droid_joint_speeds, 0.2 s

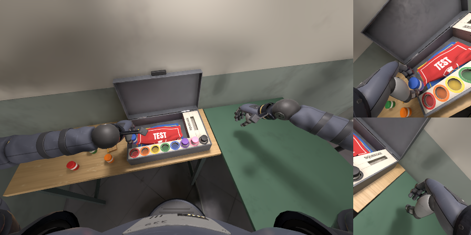R joints 55 73 -72 110 61 -43 23, 512 -318 148, 0 0 -100, 93 36 0, 20, tips 15 29 124, 21 65 125, 4 64 125, -13 65 121, -28 66 109. L joints 58 60 -85 136 25 -83 88, 423 206 148, 0 1 -100, -99 -14 0, 28, tips 16 -24 125, 24 -68 126, 6 -66 125, -10 -43 56, -22 -42 51. Torso joints 811. Base. Head 0 52. Camera 125 0 676, 62 0 -79, 0 -100 0

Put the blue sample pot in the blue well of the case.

[0.00, 0.00, 0.00, 0.00, 0.00, 0.00, 0.00, 0.79, 0.000, 0.000, 0.000, 0.000, 0.000, 0.000, 0.000, 0.000, 0.000, 0.000, 0.000, 0.000, 0.000, 0.000, 0.000, -0.05, -0.74, 0.00, -0.09, -0.10, -0.44, 0.08, 0.87, 0.000, 0.000, 0.000, 0.000, 0.000, 0.000, 0.000, 0.000, 0.000, 0.000, 0.000, 0.000, 0.000, 0.000, 0.000, 0.000, 0.000, 0.000, 0.00, 0.00, 0.00]
